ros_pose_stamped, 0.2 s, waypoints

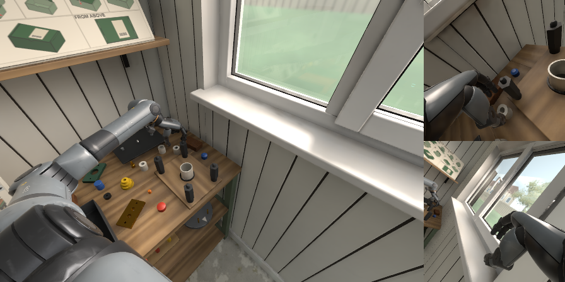R 363 -441 445, 43 37 -82, 64 52 57, 44, tips 16 16 123, 26 76 124, 6 77 125, -13 40 66. L 556 482 81, -1 -2 -100, -87 50 0, 50, tips 17 -13 124, 27 -79 125, 6 -80 125, -13 -40 67. Base. Head 30 42. Camera 123 42 618, 64 37 -67, 50 -87 0
right_pose: {position: {x: 0.3627, y: -0.4409, z: 0.4448}, orientation: {x: 0.408, y: 0.863, z: 0.271, w: 0.123}}
right_gripper: {position: 0.0439}
right_thumb: {thumb_x: 0.0161, thumb_y: 0.0163, thumb_z: 0.1230}
right_index: {index_x: 0.0262, index_y: 0.0763, index_z: 0.1242}
right_middle: {middle_x: 0.0056, middle_y: 0.0770, middle_z: 0.1246}
right_ring: {ring_x: -0.0131, ring_y: 0.0404, ring_z: 0.0663}
left_pose: {position: {x: 0.5558, y: 0.4824, z: 0.0810}, orientation: {x: 0.502, y: -0.865, z: 0.004, w: 0.008}}
left_gripper: {position: 0.0503}
left_thumb: {thumb_x: 0.0169, thumb_y: -0.0131, thumb_z: 0.1238}
left_index: {index_x: 0.0265, index_y: -0.0795, index_z: 0.1248}
left_middle: {middle_x: 0.0056, middle_y: -0.0805, middle_z: 0.1250}
left_ring: {ring_x: -0.0131, ring_y: -0.0403, ring_z: 0.0666}
base: {forward: 0.0000, left: 0.0000, turn_left: 0.000}
head: {pan: 0.522, tilt: 0.733}

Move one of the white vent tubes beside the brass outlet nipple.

right_pose: {position: {x: 0.3625, y: -0.4408, z: 0.4449}, orientation: {x: 0.408, y: 0.863, z: 0.271, w: 0.123}}
right_gripper: {position: 0.0441}
right_thumb: {thumb_x: 0.0157, thumb_y: 0.0156, thumb_z: 0.1230}
right_index: {index_x: 0.0267, index_y: 0.0771, index_z: 0.1241}
right_middle: {middle_x: 0.0056, middle_y: 0.0776, middle_z: 0.1241}
right_ring: {ring_x: -0.0134, ring_y: 0.0411, ring_z: 0.0656}
left_pose: {position: {x: 0.5559, y: 0.4865, z: 0.0604}, orientation: {x: 0.502, y: -0.865, z: 0.004, w: 0.005}}
left_gripper: {position: 0.0437}
left_thumb: {thumb_x: 0.0169, thumb_y: -0.0171, thumb_z: 0.1239}
left_index: {index_x: 0.0265, index_y: -0.0755, index_z: 0.1248}
left_middle: {middle_x: 0.0056, middle_y: -0.0760, middle_z: 0.1250}
left_ring: {ring_x: -0.0133, ring_y: -0.0402, ring_z: 0.0667}
